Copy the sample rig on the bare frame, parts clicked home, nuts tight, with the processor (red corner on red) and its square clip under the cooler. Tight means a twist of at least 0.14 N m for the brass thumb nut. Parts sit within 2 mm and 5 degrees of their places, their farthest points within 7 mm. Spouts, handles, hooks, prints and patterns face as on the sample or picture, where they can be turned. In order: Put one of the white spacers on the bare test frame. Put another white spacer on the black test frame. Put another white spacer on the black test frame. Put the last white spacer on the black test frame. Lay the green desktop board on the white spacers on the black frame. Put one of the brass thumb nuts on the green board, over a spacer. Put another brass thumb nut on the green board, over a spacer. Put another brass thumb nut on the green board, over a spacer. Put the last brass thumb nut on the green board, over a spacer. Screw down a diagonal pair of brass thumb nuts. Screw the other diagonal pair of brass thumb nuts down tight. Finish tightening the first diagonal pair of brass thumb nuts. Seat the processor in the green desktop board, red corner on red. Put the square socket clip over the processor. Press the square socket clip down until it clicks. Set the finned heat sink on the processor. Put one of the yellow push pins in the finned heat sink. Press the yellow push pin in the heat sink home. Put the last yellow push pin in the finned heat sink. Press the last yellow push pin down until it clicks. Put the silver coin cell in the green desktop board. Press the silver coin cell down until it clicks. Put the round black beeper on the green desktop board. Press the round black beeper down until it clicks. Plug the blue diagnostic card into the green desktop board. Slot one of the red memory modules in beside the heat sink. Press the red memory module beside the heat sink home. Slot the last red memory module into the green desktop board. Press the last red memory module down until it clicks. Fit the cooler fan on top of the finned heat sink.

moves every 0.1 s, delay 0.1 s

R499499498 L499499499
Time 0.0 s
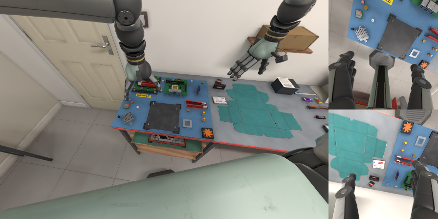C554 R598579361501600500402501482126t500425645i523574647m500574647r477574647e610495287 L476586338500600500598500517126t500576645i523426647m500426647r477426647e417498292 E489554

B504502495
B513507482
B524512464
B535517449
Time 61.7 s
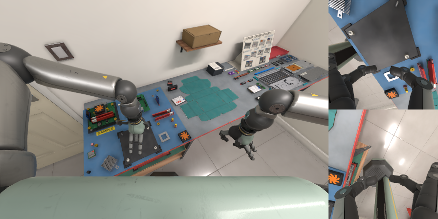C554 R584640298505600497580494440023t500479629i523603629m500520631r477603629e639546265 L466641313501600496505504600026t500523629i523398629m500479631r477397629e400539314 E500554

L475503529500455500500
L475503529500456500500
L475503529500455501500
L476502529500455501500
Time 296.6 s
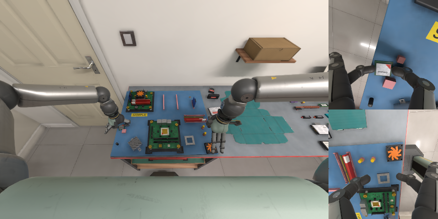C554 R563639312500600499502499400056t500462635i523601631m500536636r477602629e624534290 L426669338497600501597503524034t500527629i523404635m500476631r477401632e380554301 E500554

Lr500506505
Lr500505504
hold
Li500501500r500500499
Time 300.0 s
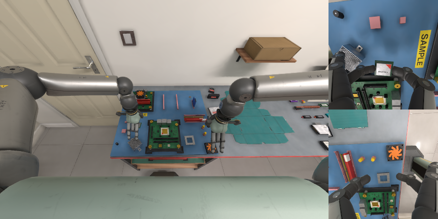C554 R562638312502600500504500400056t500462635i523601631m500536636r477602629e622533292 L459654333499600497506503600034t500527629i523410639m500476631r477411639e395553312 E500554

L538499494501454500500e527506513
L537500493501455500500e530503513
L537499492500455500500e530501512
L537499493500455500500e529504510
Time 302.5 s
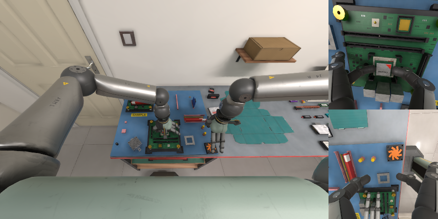C554 R562639312502600500504500400056t500462635i523601631m500536636r477602629e622533292 L500661325507600499400507499034t500527629i523410639m500476631r477411639e428560323 E500554

hold
hold
hold
hold
L499501499
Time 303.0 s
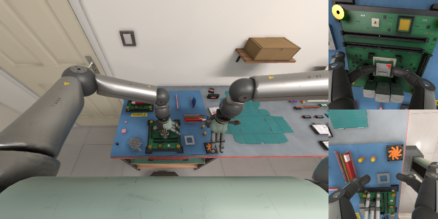C554 R562639312502600500504500400056t500462635i523601631m500536636r477602629e622533292 L500662325506600499400506499034t500527628i523410639m500476631r477411639e429560323 E500554

L499500499
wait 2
Lt500499500m500502499
Lt500500499m500499500
L499499499t500501500
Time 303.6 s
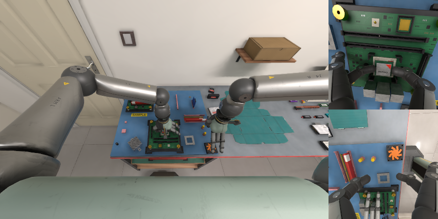C554 R562639312502600500504500400056t500462635i523601631m500536636r477602629e622533292 L500662325507600499400507499034t500527628i523410639m500476631r477411639e429560323 E500554

L499495499
L499490499
L499486499t500500501i500494496m500499500r500493496
L499487499i500491493r500490493
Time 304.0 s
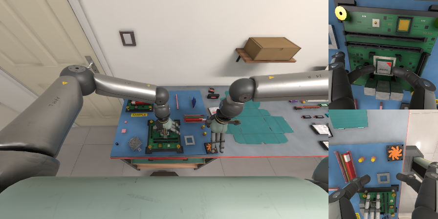C554 R562639312502600500504500400056t500462635i523601631m500536636r477602629e622533292 L500660325507600499400507499035t500528628i523410639m500476631r477411639e428559323 E500554

Li500491493r500490492
Lt500499500r500496496
hold
Li500496497r500497498
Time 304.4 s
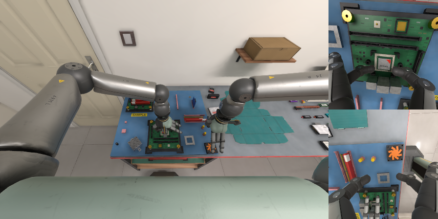C554 R562639312502600500504500400056t500462635i523601631m500536636r477602629e622533292 L500657325507600499400507499035t500528629i523403634m500475631r477404635e427557323 E500554

Li500496496
Lr500495496
Li500497497r500495496
Lr500496496
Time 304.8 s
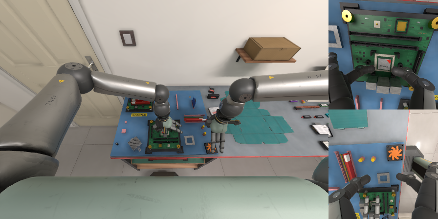C554 R562639312502600500504500400056t500462635i523601631m500536636r477602629e622533292 L500657325507600499400507499035t500527629i523399631m500475631r477401632e427557323 E500554

L499495499
L499487499r500497497
L499486499
L499492499
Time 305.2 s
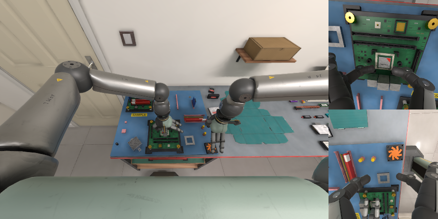C554 R562639312502600500504500400056t500462635i523601631m500536636r477602629e622533292 L500654325507600499400507499035t500527629i523398629m500475631r477401632e427556323 E500554

hold
hold
hold
Lt500502502i500501501m500498502r500498498
Lt500511510i500507506m500488510r500505504
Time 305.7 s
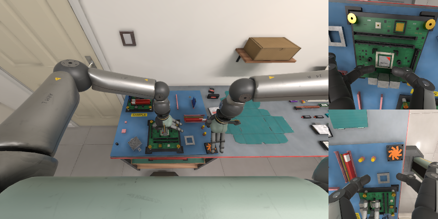C554 R562639312502600500504500400056t500462635i523601631m500536636r477602629e622533292 L500653325507600499400507499035t500527629i523398629m500475631r477400631e427555323 E500554

Lt500527517i500518512m500470516r500511508
Lt500542515i500524515m500463514r500518512
Lt500536508i500522512m500468507r500520510
Lt500525501m500482501
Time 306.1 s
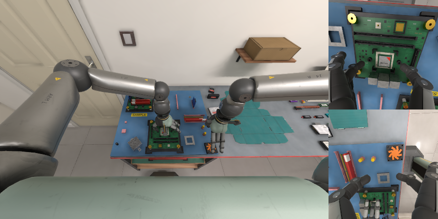C554 R562639312502600500504500400056t500462635i523601631m500536636r477602629e622533292 L500653325507600499400507499097t500557647i523416642m500442648r477416643e427555323 E500554

Lt500512498m500488499
hold
Lt500502499m500496499
R496500499 L499496499t500498499i500504500m500504499r500503500
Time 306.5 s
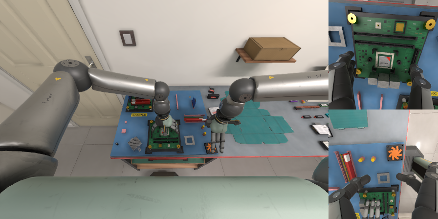C554 R562639312502600500504500400056t500462635i523601631m500536636r477602629e622533292 L500653325507600499400507499126t500575645i523426646m500426647r477426647e427555323 E500554

R490503499 L499492499t500494499i500508500m500508499r500507500
R479508499 L494487498500502500500t500491500i500510500m500511500r500510500e496489500
R466513499 L484483495500505500500t500490500i500510500m500510500r500511500
R458518499 L470485490500511500500t500490500i500510500m500511500r500511500
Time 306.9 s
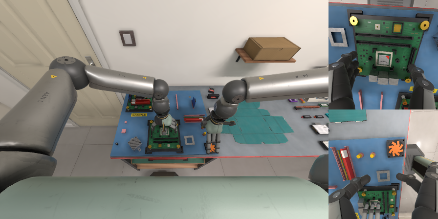C554 R555642312502600500504500400056t500462635i523601631m500536636r477602629e618534296 L498649324507600499400507501115t500568645i523435647m500436647r477435647e426552323 E500554

R455524498 L455492484500519501500t500492500i500511500m500511500r500511500
R464529498e462520528 L445497480501524501500t500494500i500512500m500511500r500511500
R481531498e477522516 L443499479501526501500t500494500i500505500m500505500r500505500
R494525498e490518507 L445499479500526501500t500493499i500505500m500504500r500505500
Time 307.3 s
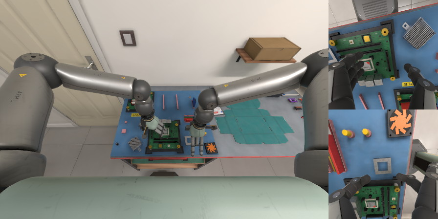C554 R540653312502600500504500400056t500462635i523601631m500536636r477602629e601541311 L479646318506600498405506530093t500559646i523448647m500448647r477448647e410548319 E500554

R500517498 L446499479500526501500t500493499
R501510499 L448500480500525500500t500501500i500503500m500503500
L452500483501522500500t500502500i500501500m500501500r500501500e458494469
L460499486501518501500t500499500e467496473
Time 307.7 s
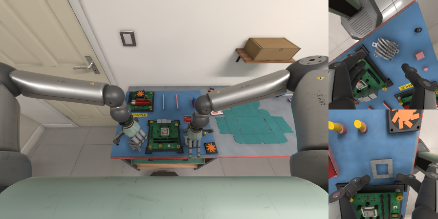C554 R539660312502600500504500400056t500462635i523601631m500536636r477602629e598547313 L456646310504600497422505563086t500554645i523451647m500451647r477451647e388546308 E500554

L469500488500514501500t500498500e474499477
L479501491500509501500t500494500i500502500m500502500r500502500
L488502495t500497500i500501500m500499500r500501500
L495502497t500497500i500501500m500501500
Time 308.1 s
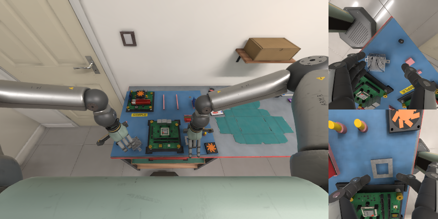C554 R540660312502600500504500400056t500462635i523601631m500536636r477602629e599547313 L444646306503600498435504576084t500552645i523451647m500451647r477451647e377545297 E500554

L499501499i500499500m500499500r500499500
hold
hold
hold
hold
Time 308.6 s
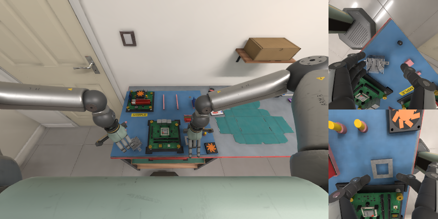C554 R539660312502600500504500400056t500462635i523601631m500536636r477602629e599547313 L443647306503600498435503576082t500551645i523451647m500451647r477451647e376545296 E500554

hold
R501500499 L501499499
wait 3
R501504500
R502509500
R503514499500500501500
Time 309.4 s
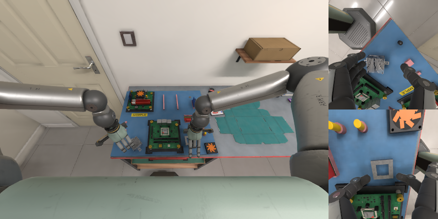C554 R540662312502600500504500400056t500462635i523601631m500536636r477602629e599547313 L443647306503600498435503576082t500551645i523451647m500451647r477451647e376545296 E500554

R502516499
R501514499
R500509500
R500504499
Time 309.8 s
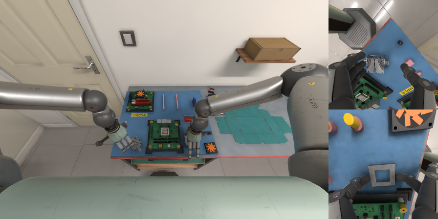C554 R540668312501600500504500400056t500462635i523601631m500536636r477602629e599552313 L443647306503600498435503576082t500551645i523451647m500451647r477451647e376545296 E500554

R500501499
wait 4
Rt500500499i500502498m500499499
Rt500504494m500496494
Rt500505495m500495495
